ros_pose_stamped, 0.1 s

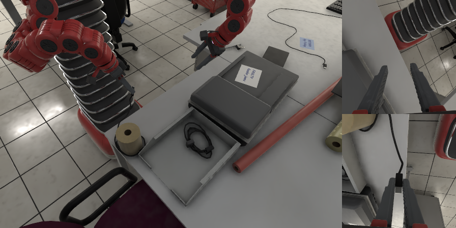R 472 -71 145, 18 32 -93, -98 10 -16, 14. L 576 202 200, -47 -16 -87, -85 34 39, 44. Camera 981 -352 730, -42 43 -80, 69 72 2
right_pose: {position: {x: 0.4724, y: -0.0706, z: 0.1448}, orientation: {x: -0.670, y: 0.718, z: 0.058, w: 0.180}}
right_gripper: {position: 0.0140}
left_pose: {position: {x: 0.5758, y: 0.2023, z: 0.1997}, orientation: {x: 0.568, y: -0.782, z: -0.074, w: 0.246}}
left_gripper: {position: 0.0438}

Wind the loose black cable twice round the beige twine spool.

right_pose: {position: {x: 0.5110, y: -0.0430, z: 0.1254}, orientation: {x: -0.587, y: 0.800, z: -0.015, w: 0.121}}
right_gripper: {position: 0.0001}
left_pose: {position: {x: 0.5758, y: 0.2021, z: 0.1997}, orientation: {x: 0.568, y: -0.782, z: -0.074, w: 0.246}}
